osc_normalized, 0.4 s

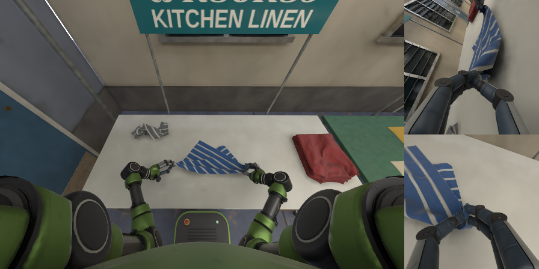R 432 -298 852, 75 11 -66, 33 -91 23, 0, tips 0 -17 142, 12 -5 144, -12 -4 143. L 433 185 880, 52 -82 -24, -42 0 -91, 0, tips 0 2 143, 12 3 143, -12 -5 148. Base. Head 0 55. Camera 104 0 1678, 57 0 -82, 0 -100 0

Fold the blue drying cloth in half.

[0.000, 0.000, 0.000, 0.000, 0.000, 0.000, 1.00, 0.000, 0.000, 0.000, 0.000, 0.000, 0.000, 0.000, 0.000, 0.000, 0.000, 0.000, 0.000, 0.000, 0.000, 0.000, 0.28, 0.000, 0.270, 0.073, 0.000, -0.220, 0.048, 0.000, -0.245, 0.055, 0.000, 0.000, 0.000, 0.000, 0.000]
